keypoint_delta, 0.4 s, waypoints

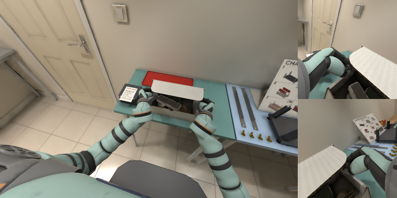R 256 469 370, -19 42 89, 98 0 21, 1, tips 13 34 103, 17 48 104, 4 46 104. L 11 469 436, 61 42 67, 73 1 -68, 1, tips 13 -31 103, 17 -45 106, 3 -43 103. Base. Head 16 49. Camera 615, -1 78 63, 100 1 0

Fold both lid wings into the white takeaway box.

R498547484501484506492484505t500511496i500489496m500497498 L493547486502485505509485499t501488496i500512495m500500500 B500500500 E500500
